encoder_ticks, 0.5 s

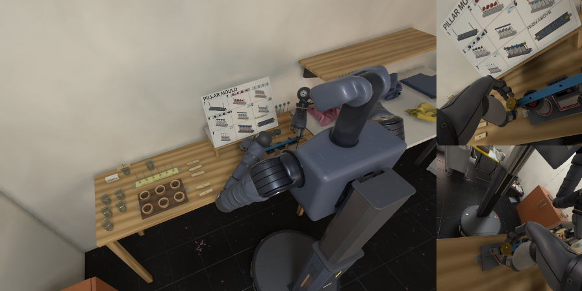R joints 57 44 -65 87 103 -98 -102, 451 -213 156, 0 0 -100, -78 62 0, 25, tips 14 27 124, 23 67 125, 6 67 125, -10 41 61, -21 39 55. L joints 24 21 -48 124 0 -105 59, 447 90 157, 0 1 -100, -98 -17 0, 26, tips 15 -27 124, 24 -68 125, 6 -67 125, -10 -41 60, -22 -39 55. Torso joints 792. Base. Camera -285 487 1097, 66 -20 -72, -37 -93 -8
2693,2549,1313,3034,3219,937,891,25,14,27,124,23,67,125,6,67,125,-10,41,61,-21,39,55,2320,2284,1498,3461,2046,851,2720,26,15,-27,124,24,-68,125,6,-67,125,-10,-41,60,-22,-39,55,792,0,0,2048

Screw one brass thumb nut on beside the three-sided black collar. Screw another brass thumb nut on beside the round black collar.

2600,2689,1370,3182,3204,1234,1278,5,17,46,119,22,56,122,6,58,122,-10,41,59,-20,41,54,2362,2458,1526,3461,2415,1162,2331,6,18,-54,115,22,-54,121,5,-54,120,-10,-40,59,-20,-40,55,792,0,0,2048
